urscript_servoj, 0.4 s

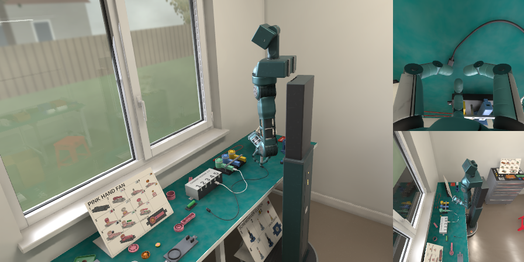R joints 48 -16 106 -37 -80 -96, 196 -213 795, 9 -2 -100, 59 80 4, 24, tips 0 -21 137, 17 10 136, -18 10 137. Torso joints 764. Base. Camera -493 1473 1803, 55 -75 -37, -83 -55 -10
servoj([0.8351, -0.2715, 1.8518, -0.6408, -1.3927, -1.6815])
rq_move(214)
set_thumb([0.000, -0.021, 0.137])
set_index([0.017, 0.010, 0.136])
set_middle([-0.018, 0.010, 0.137])
set_torso([0.764])
set_base([0.000, 0.000, 0.0000])

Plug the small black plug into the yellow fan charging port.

servoj([0.9518, -0.3782, 1.9586, -0.5226, -1.4486, -1.2666])
rq_move(213)
set_index([0.017, 0.010, 0.137])
